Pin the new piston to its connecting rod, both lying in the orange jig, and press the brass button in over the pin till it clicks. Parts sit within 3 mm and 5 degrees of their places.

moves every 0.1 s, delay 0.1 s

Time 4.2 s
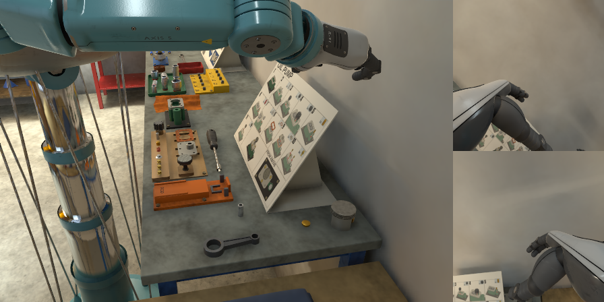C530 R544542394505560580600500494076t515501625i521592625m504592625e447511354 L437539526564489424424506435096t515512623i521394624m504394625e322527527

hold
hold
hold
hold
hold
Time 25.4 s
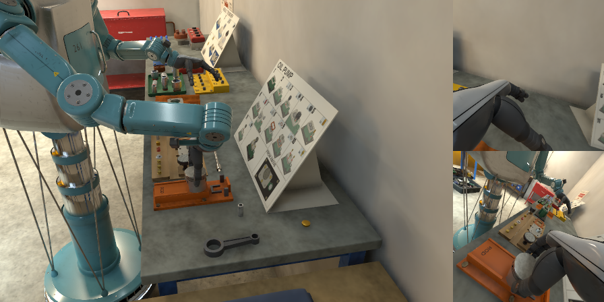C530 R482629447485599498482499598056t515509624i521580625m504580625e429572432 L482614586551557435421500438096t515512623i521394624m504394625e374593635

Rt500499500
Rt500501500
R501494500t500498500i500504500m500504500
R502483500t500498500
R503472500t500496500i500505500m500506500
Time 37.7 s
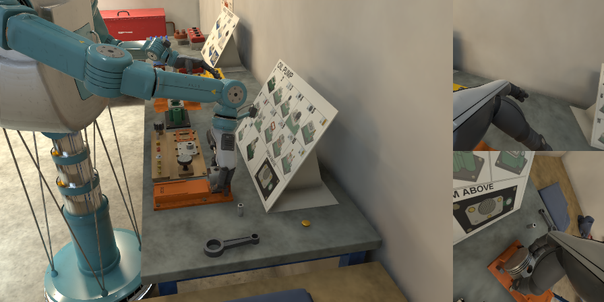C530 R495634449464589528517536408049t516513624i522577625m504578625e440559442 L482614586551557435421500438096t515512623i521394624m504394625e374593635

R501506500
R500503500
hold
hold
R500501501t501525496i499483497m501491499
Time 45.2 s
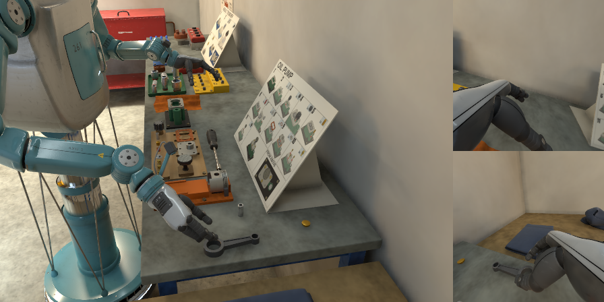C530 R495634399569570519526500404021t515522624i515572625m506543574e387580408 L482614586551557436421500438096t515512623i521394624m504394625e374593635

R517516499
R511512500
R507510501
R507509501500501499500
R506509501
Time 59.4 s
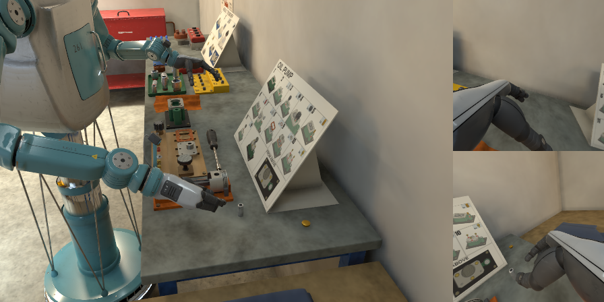C530 R496628417562557554566500424016t515525624i516569625m506543575e384574403 L482614586550557435421500438096t515512623i521394624m504394625e374593636

hold
hold
R508506504
R516511507499501500500
R521514510
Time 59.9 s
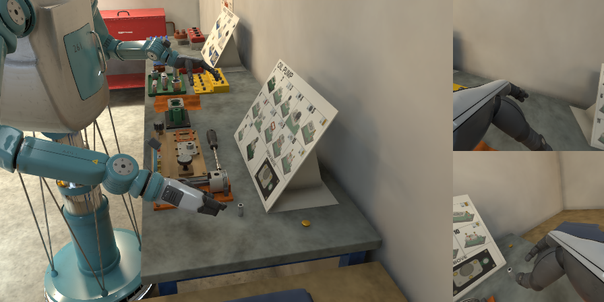C530 R498630418562557554566501425016t515525624i516569625m506543575e387576406 L482614586551557436421500438096t515512623i521394624m504394625e374593635

R520514510
R516512509500501499500
R511509507
R509507506
R508507506
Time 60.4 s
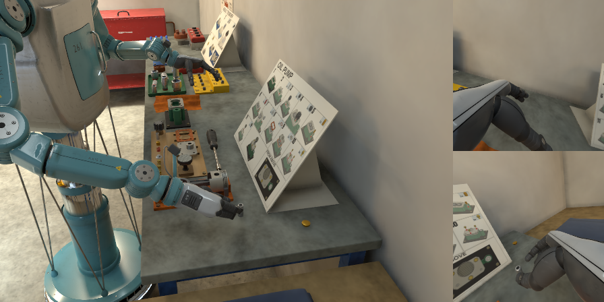C530 R507636423563557553565500424016t515525624i516569625m506543575e395582413 L482614586551557436421500438096t515512623i521394624m504394625e374593635

R507507506
R506507505
R504504503
hold
hold
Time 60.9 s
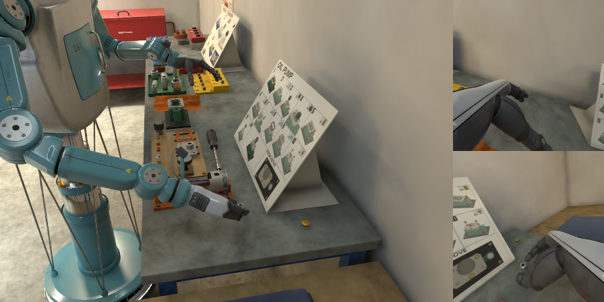C530 R510639425563557553565500424016t515525624i516569625m506543575e398585416 L482614586551557435421500438096t515512623i521394624m504394625e374593636

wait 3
Rt500504500i499497500
hold
Rt500504500i500496500
Rt500504500i500496500
Ri500496500
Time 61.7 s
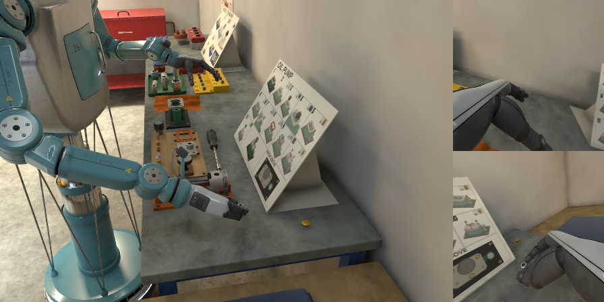C530 R510639425563557553565500424010t515529624i515565625m506543575e397585416 L482614586551557435421500438096t515512623i521394624m504394625e374593636

Rt500503500i500496500
Rm500500499
Rt500501500i500499500
Rt500502500i500498500
Rt500506498i501494498m500500498
Rt500504500i501496500m500500501
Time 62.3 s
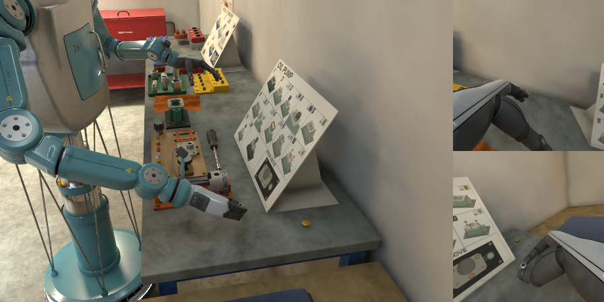C530 R510639425563557553565500424005t515532624i515562625m507543574e397585416 L482614586551557435421500438096t515512623i521394624m504394625e374593636

Rt500499500i500500501
Rt500502500i500498500m500500501
Rt501506498i501493497m500500497
Rt501509497i501491496
Rm500500497
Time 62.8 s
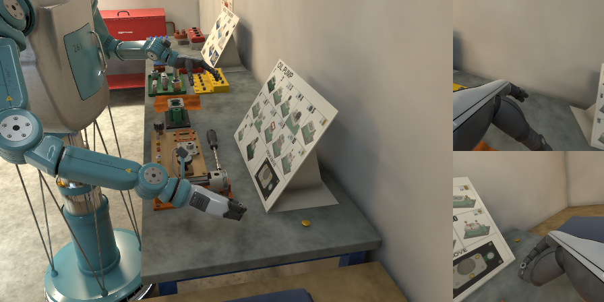C530 R510639425563557553565500424002t515534624i516559625m507544573e397585416 L482614586551557435421500438096t515512623i521394624m504394625e374593636

Rt501509498i501492498m500500497
Rm500500497
Rm500500497
Rm500500497
hold
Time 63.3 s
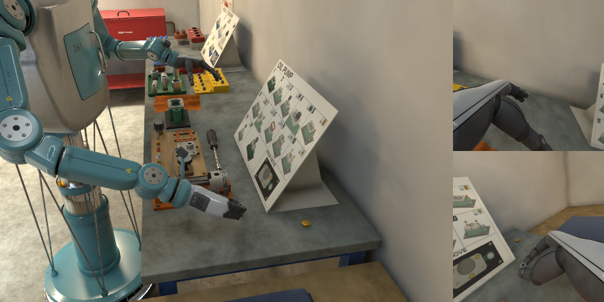C530 R510639425563557553565500424001t515535624i516559625m507544568e397585416 L482614586551557435421500438096t515512623i521394624m504394625e374593636

R500498500m500500497
R500490499
R500481499m500500497
R500475500
R500473500
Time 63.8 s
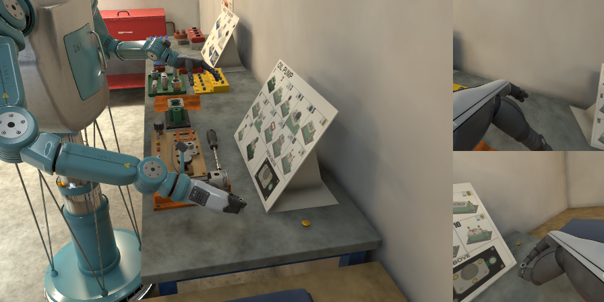C530 R510632425563557553564500424001t515535624i516559625m507544564e397581412 L482614586551557435421500438096t515512623i521394624m504394625e374593636

R500472500t500509497m500501499e499478484
R499473503
R493474513500500499500
R486477525500501499500
R480484534500503499500
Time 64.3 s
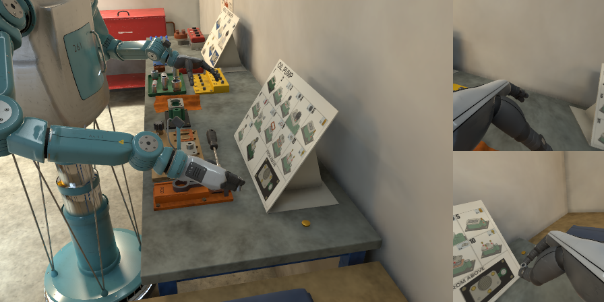C530 R507618430564556552564499423001t515536624i516559625m507545563e393573405 L482614586551557435421500438096t515512623i521394624m504394625e374593635

R476492540500505500500e487510502
R474498541500505501500e490512505
R476502537500504501500e492514508
R484508523501503501500e494513509
R493512510e497510507
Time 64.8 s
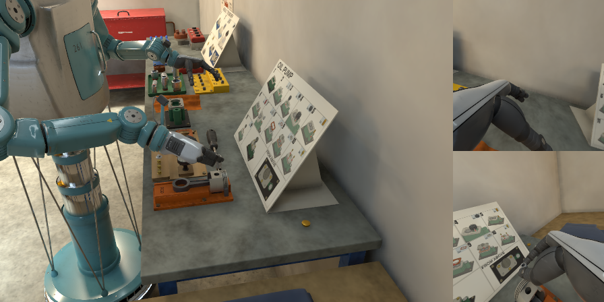C530 R495617447567557547558499418001t515536624i516559625m507545563e388578407 L482614586551557435421500438096t515512623i521394624m504394625e374593635

R499510502500500500500e499505504
R500505501
hold
hold
hold
R501505500
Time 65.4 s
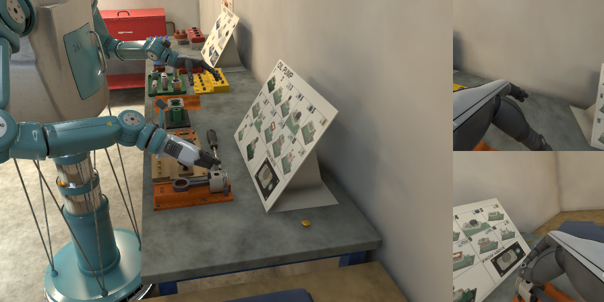C530 R494620449568557547557500418001t515536624i516559625m507545563e387581409 L482614586551557435421500438096t515512623i521394624m504394625e374593635

R501510501
R501510501
R501507500
R500506500
R500506500
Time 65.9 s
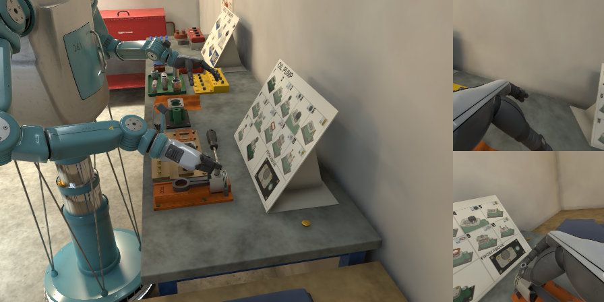C530 R495624449568557547557500418001t515536624i516559625m507545563e387583411 L482614586551557435421500438096t515512623i521394624m504394625e374593635

hold
hold
hold
R500499500
R499496500
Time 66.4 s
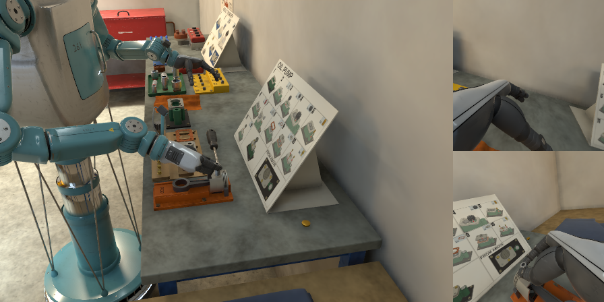C530 R495624449568557547557499418001t515536624i516559625m507545563e387584411 L482614586551557435421500438096t515512623i521394624m504394625e374593635

R500496500
hold
hold
hold
R500502500
R500504501
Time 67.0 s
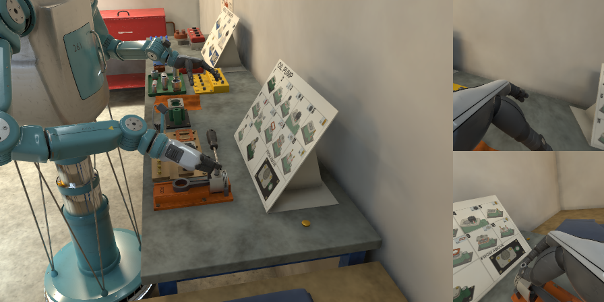C530 R495623449568557547557500418001t515536624i516559625m507545563e387583411 L482614586551557435421500438096t515512623i521394624m504394625e374593635

R500506501
R500505500
R500505500
hold
hold
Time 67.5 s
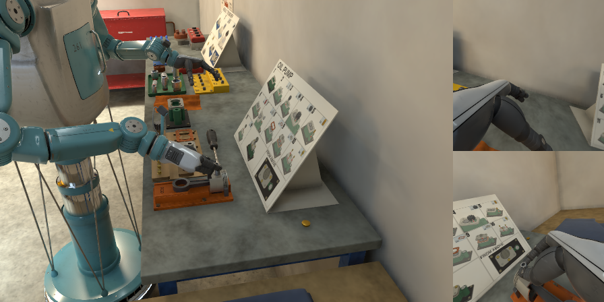C530 R495625449568557547557500418001t515536624i516559625m507545563e387584412 L482614586551557435421500438096t515512623i521394624m504394625e374593635

hold
hold
hold
R500498500
R500497500
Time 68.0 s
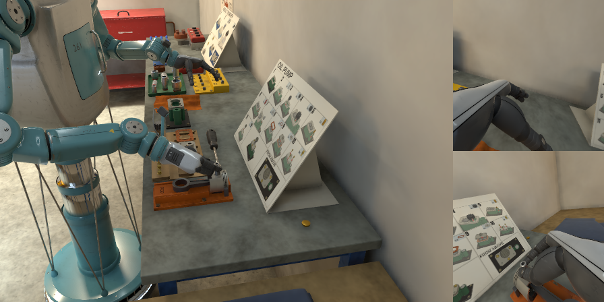C530 R495625449568557547557500418001t515535624i516559625m507545563e387584412 L482614586551557435421500438096t515512623i521394624m504394625e374593635

R501497500
hold
R500499500
Rt502509497
hold
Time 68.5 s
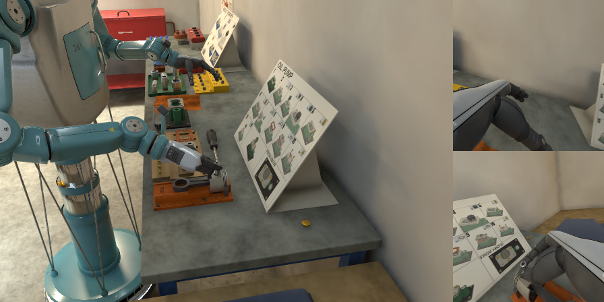C530 R495624449568557547557500418001t515536624i516559625m507545563e387584412 L482614586551557435421500438096t515512623i521394624m504394625e374593635

R500501500
R500502500
R501504500
R501505500
R500504500
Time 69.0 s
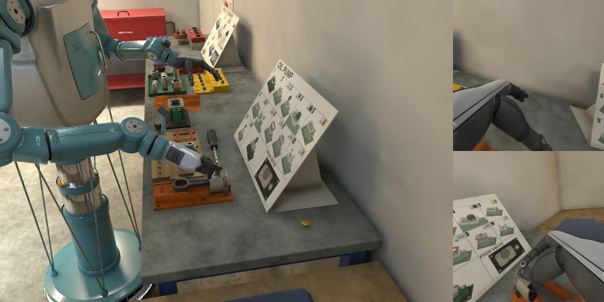C530 R495625449568557547557500418001t516536624i516559625m507545563e387584412 L482614586551557435421500438096t515512623i521394624m504394625e374593635

hold
hold
hold
R500499500
R500497500
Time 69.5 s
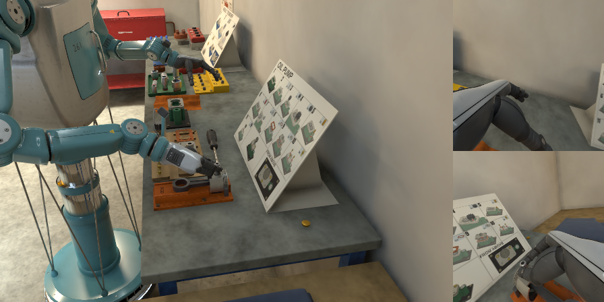C530 R495625449568557547557500418001t516536624i516559625m507545563e387584412 L482614586551557435421500438096t515512623i521394624m504394625e374593635

R500497499
hold
R500499500
hold
hold
R500501501e502499499
